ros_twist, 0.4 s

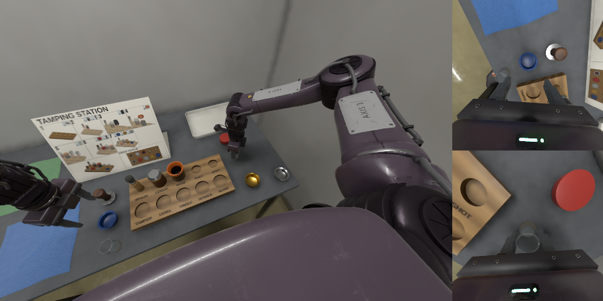R 507 -218 41, 0 0 -100, 80 -60 0, 41. L 394 346 162, 0 0 -100, 94 -35 0, 70. Base. Camera 124 -25 655, 54 -21 -81, -36 -93 0

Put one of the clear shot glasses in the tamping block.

right_twist: {linear: {x: -0.008, y: 0.057, z: 0.108}, angular: {x: 0.00, y: 0.00, z: 0.00}}
right_gripper: {position: 0.038}
left_twist: {linear: {x: -0.001, y: -0.001, z: 0.001}, angular: {x: 0.00, y: 0.00, z: 0.00}}
left_gripper: {position: 0.070}
cmd_vel: {linear: {x: 0.000, y: 0.000}, angular: {z: 0.000}}
